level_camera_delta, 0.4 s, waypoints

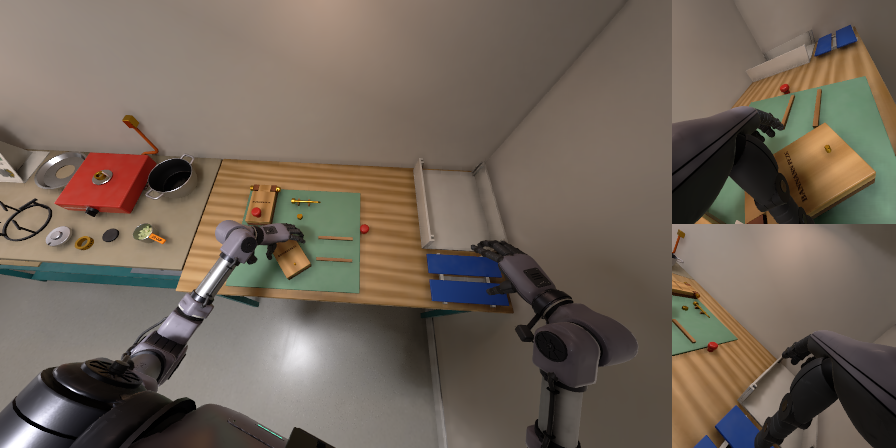R 385 572 147, -7 94 33, -21 -34 92, 96, tips 15 -12 123, 26 105 124, 5 106 125, -16 106 122, -40 102 103. L -182 781 278, 11 99 -10, -85 4 -53, 96, tips 15 19 119, 27 -113 121, 5 -113 122, -17 -113 118, -41 -109 99. Base. Camera 1720, 0 90 43, 100 0 0

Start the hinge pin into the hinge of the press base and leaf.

Rt500500500i500500500r500500500 L500493500500500500500t500500500i500501500m500500500r501504501l500501500 B500500500
